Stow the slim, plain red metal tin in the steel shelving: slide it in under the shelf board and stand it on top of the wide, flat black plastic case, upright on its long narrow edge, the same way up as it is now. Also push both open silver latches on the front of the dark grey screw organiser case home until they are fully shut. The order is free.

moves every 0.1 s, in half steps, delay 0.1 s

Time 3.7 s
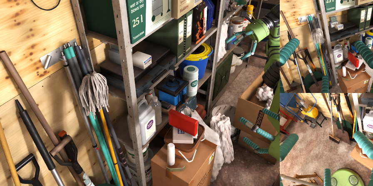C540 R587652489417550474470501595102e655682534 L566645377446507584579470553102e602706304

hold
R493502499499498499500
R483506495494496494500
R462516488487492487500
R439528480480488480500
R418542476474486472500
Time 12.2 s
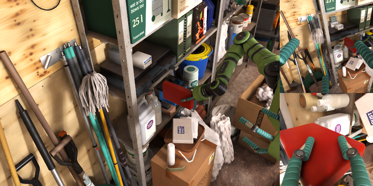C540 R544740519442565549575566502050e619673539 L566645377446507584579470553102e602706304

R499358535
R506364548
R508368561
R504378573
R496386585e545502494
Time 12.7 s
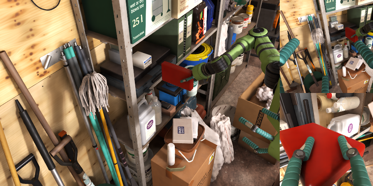C540 R544712527442565549575566502050e635670539 L566645377446507584579470553102e602706304

R482402594
R472420595
R469444581
R474464558
R482478533504498504500
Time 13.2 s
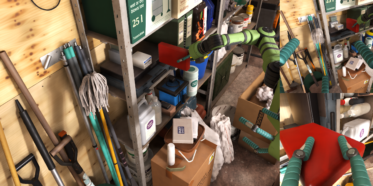C540 R541694546442565549575566501050e639669539 L566645377446507584579470553102e602706304

hold
hold
hold
hold
hold
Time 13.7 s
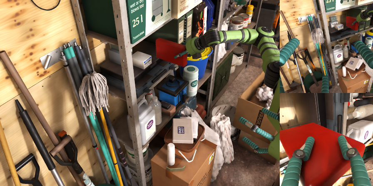C540 R538692550441564549574567503050e639669539 L566645377446507584579470553102e602706304

hold
R503496497501500504500
R504494496
hold
hold
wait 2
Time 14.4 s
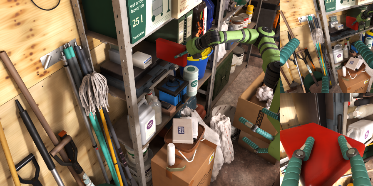C540 R538692550440563549574567503050e639669539 L566645377446507584579470553102e602706304

R492494511
R481492526
R460494547
R443496564503498503500
R430500577503496503500
R425502583
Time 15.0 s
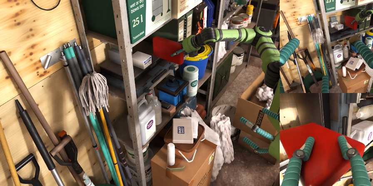C540 R533691556440564549574567503050e635669539 L566645377446507584579470553102e602706304

R421504585503496503500
R419504583
R416504580
R418506576
R422508569
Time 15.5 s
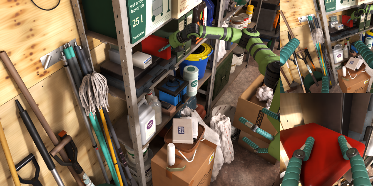C540 R517693574439564547574567505050e620670539 L566645377446507584579470553102e602706304

R432508559
R446506545
R461506532
R478508517
R489510509
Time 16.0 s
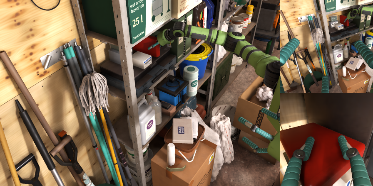C540 R503696586439564548574567505050e603671535 L566645377446507584579470553102e602706304

R496510501
R500506500
hold
hold
hold
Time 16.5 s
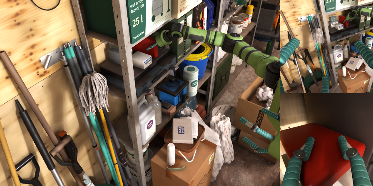C540 R501698587439563548574567506050e601672535 L566645377446507584579470553102e602706304

hold
R501496499
hold
hold
hold
R501496499
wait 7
R501498499500500500523
hold
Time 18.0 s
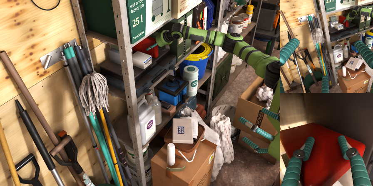C540 R501698587439563548574567505050e601672535 L566645377446507584579470553102e602706304

hold
hold
R500504500500500500507
R510506493
R524506481499500499507
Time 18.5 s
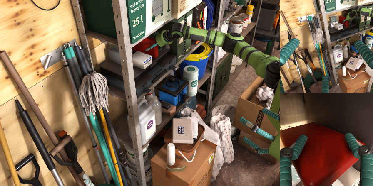C540 R501698586439563548574568505081e601672535 L567645376446507584579470553102e602706304

R550504462
R573502445497500500485
R591510435496502501500
R598522433492506506474
R602542440486514512500
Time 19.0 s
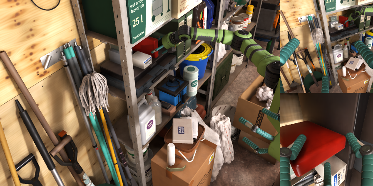C540 R511699579439563548573568505073e615670538 L566645377446507584579470553102e602706304

R601560450478522517493
R597576466472528520500e595494497
R590586482469530523497e585498493
R581592500469530523500e569504492
R572592514469530523500e555506492
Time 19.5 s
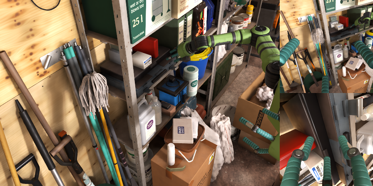C540 R531710570439562548564575485052e636668539 L567645376446507584579470553102e602706304

R557580519475524517500e537510494
R541560518480518514500
R523536511487512507500
R513518507
hold
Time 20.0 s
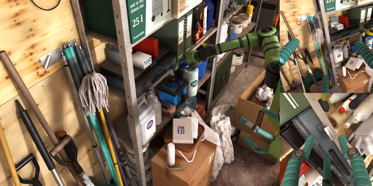C540 R543725573439563548550578462052e644669538 L567645377446507584579470553102e602706304

R503502500500500500500
hold
R500500500
hold
hold
hold
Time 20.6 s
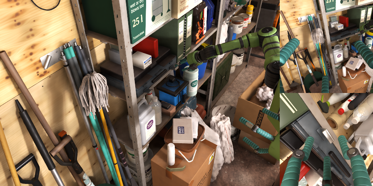C540 R543726573439563548550578461052e645669538 L567645377446507584579470553102e602706304

R497500500
hold
R499502501
hold
hold
hold
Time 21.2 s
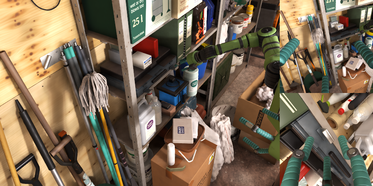C540 R543726573439563548550578461052e644669538 L566645377446507584579470553102e602706304

R492506506
R483514514
R471526524499500499500
R462530530497500497500
R465512527497500494500
R473488522494500492496
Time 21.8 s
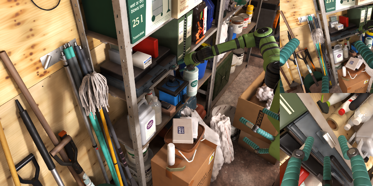C540 R539729577439564547550577461052e639670539 L567645376446507584579470553102e602706304

R480462517488500486500
R483448514483500478500
R480450514477500472500
R476462516474500466500
R475480515473500468500
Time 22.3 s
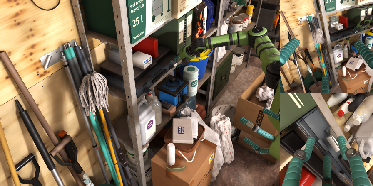C540 R535723581447574542558567455048e631669540 L567645376446507584579470553102e602706304

R475492515476498471500
R478508512480498478500
R482520510486498483500
R486526509491500489500
R489522509494500492500
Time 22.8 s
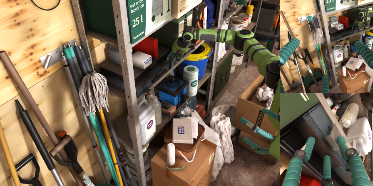C540 R530722584463589528570546446048e614671538 L567645376446507584579470553102e602706304

R492520506497500494481
hold
R492522506
hold
hold
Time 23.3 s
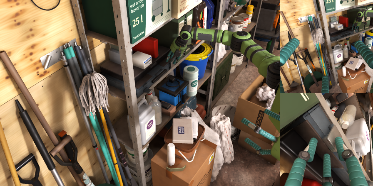C540 R530722584466590526571543444036e610672537 L568645375446507584579470553102e602706304

hold
R493518504499500499509
R497506500500500500518
R507492490501500501500
R515472479506500506500
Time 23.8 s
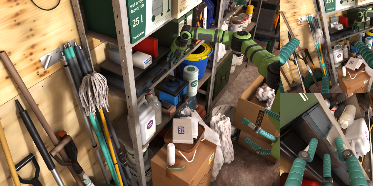C540 R530722583466590526571543444048e611672538 L567645376446507584579470553102e602706304

R522464449509500511500
R520468416513500518500
R498488393514500520500
R473508384514500520500
R445522385514498520500
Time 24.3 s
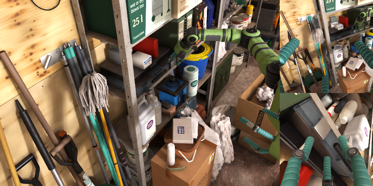C540 R533717573459585533567552448052e624669540 L567645376446507584579470553102e602706304

R429528386514498520500
R425530385514498520500
R423528384513500518500
R423526387513500518500
R422528388513500518500
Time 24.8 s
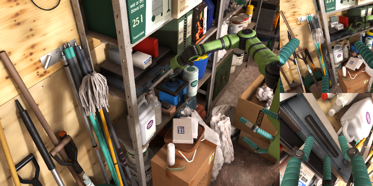C540 R520722549448575541560566454052e618671539 L566645377446507584579470553102e602706304

R421530398512500517500
R421530412510500515500e405528469
R423532439507500510500
R427528463
R440514481500500500500
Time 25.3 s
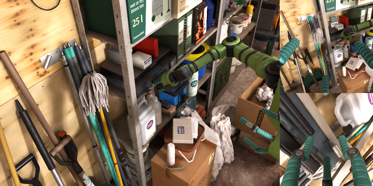C540 R504728529440565547552576460052e599677534 L566645377446507584579470553102e602706304

R455492492496500496496
R469466500491500489500
R479450507484500482500
R479446513478500473500
R478456517473500468500
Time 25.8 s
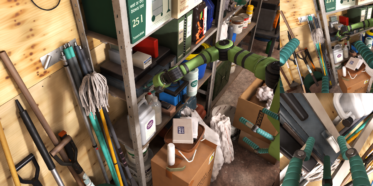C540 R495726527444570545555572457048e591678529 L567645377446507584579470553102e602706304

R475474517473498468500
R476488516476498471500
R479506513480498475500
R482518513484500482500
R486524512490500487500
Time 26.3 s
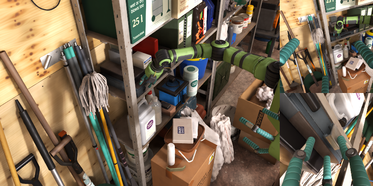C540 R490721531461587531569550447048e582675524 L567645376446507584579470553102e602706304

R489522509494500492500
R493522507497500494500
R492522506497500497480
hold
hold
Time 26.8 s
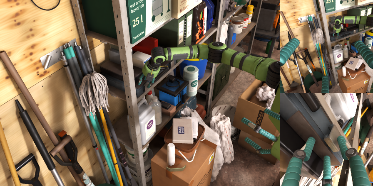C540 R489722532466590526571543445048e577675520 L568645376446507584579470553102e602706304

hold
hold
hold
R489520506500500500513
R494512503500500500528
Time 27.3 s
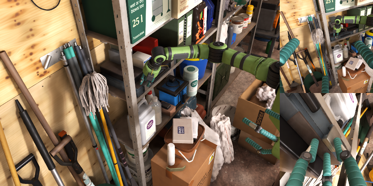C540 R490722531466590526571543444033e577675520 L568645376446507584579470553102e602706304

R504496496501500501500
R520472486504500504523
R541448470506500508500
R562436454510500513522e557480544
R580436438512500514500e569482544
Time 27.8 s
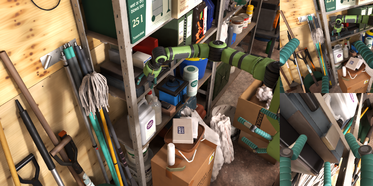C540 R491719530464589528571545445077e581674523 L566645377446507584579470553102e602706304

R591440429513500515516e570482543
R595448425512500514500
R594452426510500513500
R578460439507500510500
R559470454504502507500
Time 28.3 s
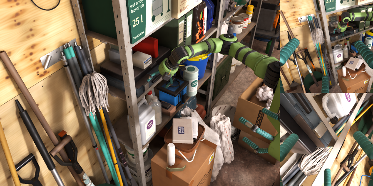C540 R509707516455582535565557450102e594671531 L566645377446507584579470553102e602706304

R534484474
R514494488501500501500
hold
hold
hold
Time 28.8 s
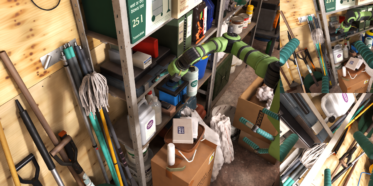C540 R516703510452580537563560451102e597670533 L566645377446507584579470553102e602706304

hold
hold
R500500500
hold
hold
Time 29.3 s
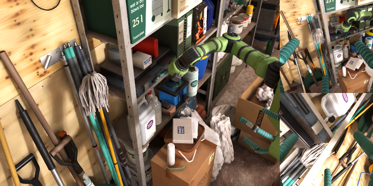C540 R516703510452580537563560451102e597670533 L567645376446507584579470553102e602706304

hold
hold
hold
hold
hold
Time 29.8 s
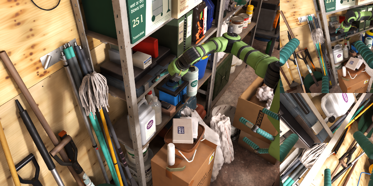C540 R516703510452580537563560451102e597670533 L567645377446507584579470553102e602706304

done
